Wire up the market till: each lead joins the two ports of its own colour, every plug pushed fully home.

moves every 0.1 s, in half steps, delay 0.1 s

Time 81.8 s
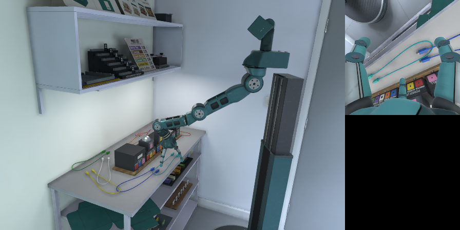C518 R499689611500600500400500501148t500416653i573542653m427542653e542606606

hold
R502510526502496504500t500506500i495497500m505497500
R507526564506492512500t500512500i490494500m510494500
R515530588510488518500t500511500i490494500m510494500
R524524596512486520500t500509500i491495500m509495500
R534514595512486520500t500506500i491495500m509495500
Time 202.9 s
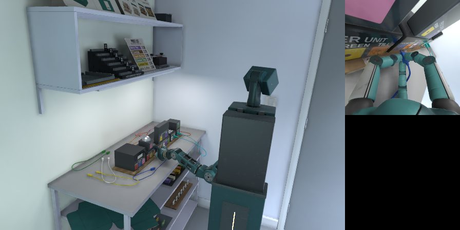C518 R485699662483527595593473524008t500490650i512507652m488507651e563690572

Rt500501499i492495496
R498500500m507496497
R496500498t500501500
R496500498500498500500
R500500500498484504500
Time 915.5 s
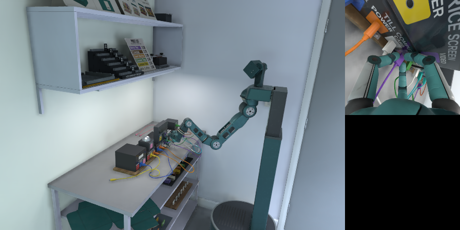C518 R496696697442564551520450584016t500484653i511507651m483510653e586689685

R500502504502480506500
R500504506502478506500t500505498i499499499m508496496
R500504508504478506500m509495496
R500502508504476506500t500506498i498499499m510495496
R500504506502478504500t500508497i496498498m512494495
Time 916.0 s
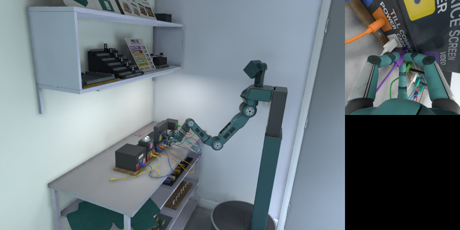C518 R496696697431559541507449585015t500484653i511506650m483510653e589692688

Rt500509496i495497498m513493494
R496502504t500508497i497498499m512494495
Rt500506497i501500500m510495495
Rt500505498i503502502m508496497
Rt500507497i501501500m511495495
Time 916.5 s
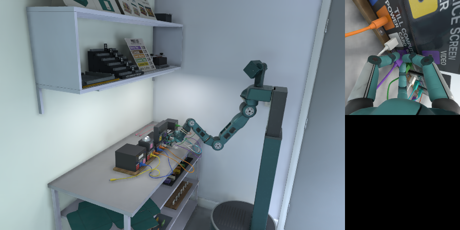C518 R496696698427559536501448586012t500484653i507504648m483510653e591693690

R496504502t500512494i494496496m517491491
R494506502500500502500t500517491i488493492m523488487
R494502502494500504500m522488487
R494498502490500506500m522488487
R494496504i499499499m522488487
R494496506500498500500
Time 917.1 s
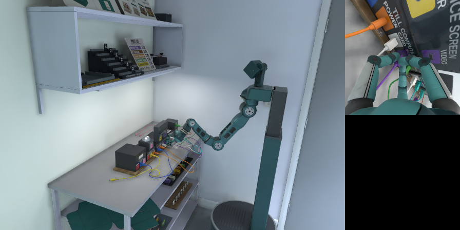C518 R496696698426558534502452588007t500485652i498499643m484509652e592693691

R494500506508500496500
R494506504514500494500
R492508502516500494500
R490506500512500496500
R490502500
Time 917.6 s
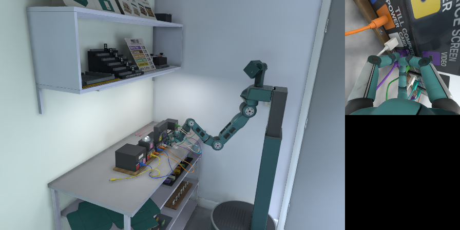C518 R496697698428558538500445584007t500485652i498499642m484509652e590692689

R490498500498500502500
R490496504490500506500
R492496508488500506500
R492500506
R492504504500500502500
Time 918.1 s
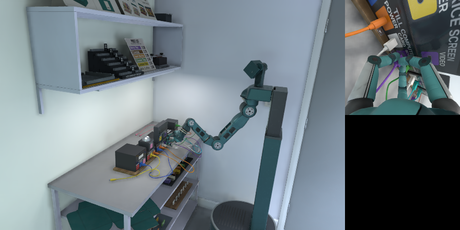C518 R496696698427559536501448586007t500485652i499499642m484509652e590692690

R492506504
R492504504502500500500
hold
hold
hold
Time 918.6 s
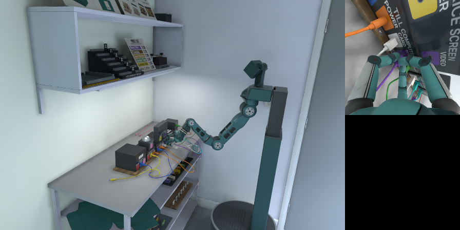C518 R496696698427559536501448585007t500485652i499499642m484509652e590692690

R490504506
R490506506
hold
hold
R486504508i499501500m522489488
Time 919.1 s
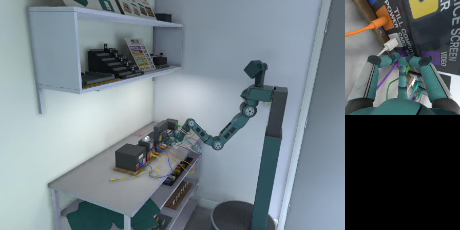C518 R496697698427559536501448585007t500485652i498499642m484509652e591692690

R484504508i499501500m522489488
Ri499501500m522489488
Ri499501500m522489488
Ri498501500m522489488
Ri498501500m522489488
R486506508i498501500m522489488
R488506510i498501500m522489488
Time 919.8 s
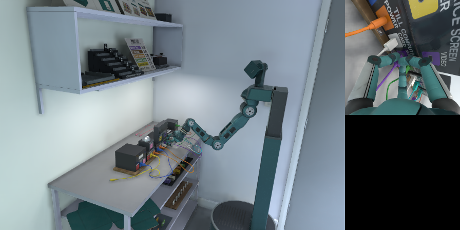C518 R495697698428559536501448585007t500485652i499499642m484509652e590692690

R488506512i498501500m522489488
Ri498501500m522489488
R488504510i498501500m522489488
Ri498501500m522489488
Ri498501500m522489488
Ri498501500m522489488
R488506512i498501500m522489488
